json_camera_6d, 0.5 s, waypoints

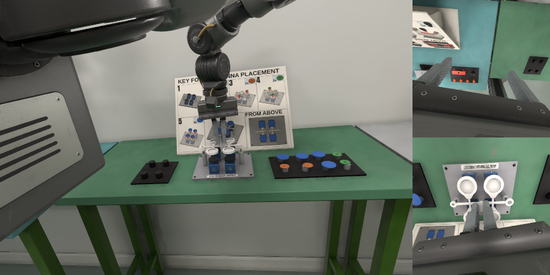R 43 4 666, 12 92 36, -99 14 -1, 9. L -551 -231 783, 12 93 36, 95 -1 -30, 110. Base. Camera 348, -12 -92 -36
{"right": {"position": [0.043, 0.004, 0.666], "rotation": [0.063, 0.357, -0.932, -0.991, 0.136, -0.015], "gripper": 0.009}, "left": {"position": [-0.551, -0.231, 0.783], "rotation": [0.277, -0.380, 0.883, 0.953, -0.007, -0.302], "gripper": 0.110}, "base": [0.000, 0.000, 0.000]}

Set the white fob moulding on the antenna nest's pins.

{"right": {"position": [0.046, 0.015, 0.673], "rotation": [0.063, 0.361, -0.931, -0.991, 0.134, -0.015], "gripper": 0.000}, "left": {"position": [-0.551, -0.231, 0.782], "rotation": [0.277, -0.382, 0.882, 0.953, -0.007, -0.302], "gripper": 0.110}, "base": [-0.001, 0.000, 0.000]}
